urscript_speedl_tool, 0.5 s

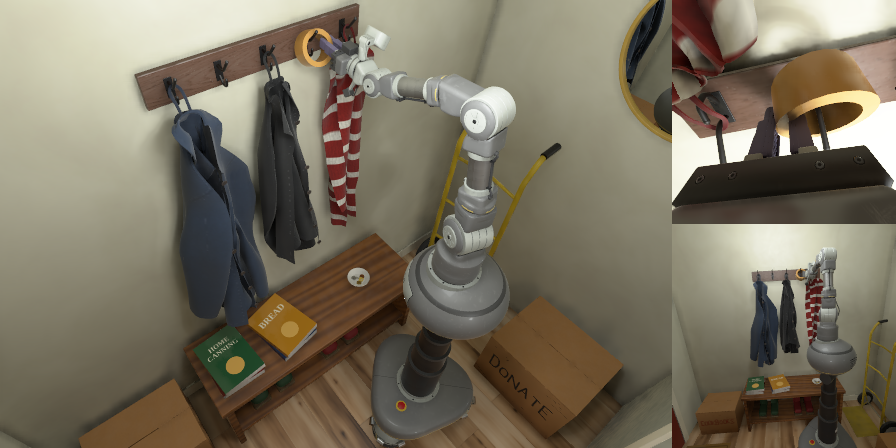R -14 654 1259, -64 -11 76, -77 -1 -64, 17. Camera 1839, 1 76 65, 100 -2 0

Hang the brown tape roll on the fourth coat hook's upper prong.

speedl(in_tool([0.000, 0.000, 0.000, 0.00, 0.00, 0.00]), a=5)
rq_move(157)
